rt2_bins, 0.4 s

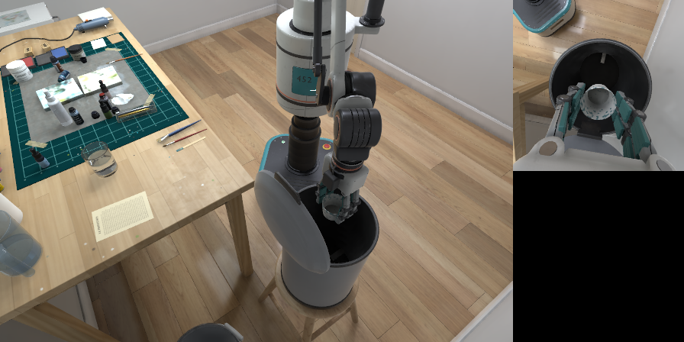R 716 124 96, 0 -1 -100, 71 71 -1, 59. Camera 1162 54 729, -62 -17 -76, -21 98 -5

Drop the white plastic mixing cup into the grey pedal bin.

0 129 132 75 128 128 128 132
